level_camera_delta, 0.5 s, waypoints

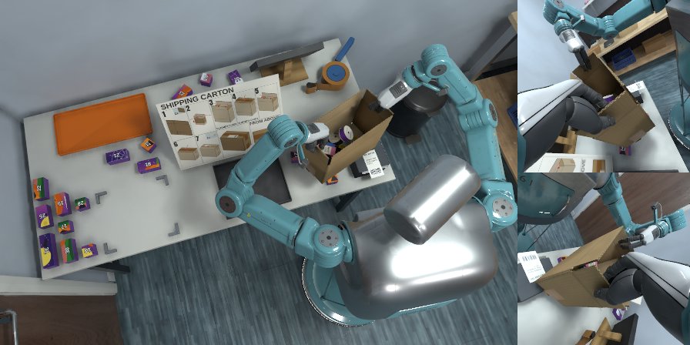R 364 1116 564, -15 97 21, -80 0 -60, 0, tips 16 41 124, 23 53 125, 4 54 125. L 162 1118 427, 7 99 -10, -80 0 -60, 0, tips 18 -38 124, 26 -51 125, 5 -51 125. Base. Camera 2226, -1 96 30, 100 1 0

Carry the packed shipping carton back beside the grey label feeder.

R522499538502512502500t502524489i497481491m500491496 L508500559502512502500t498476489i494515493m500509495 B500500500
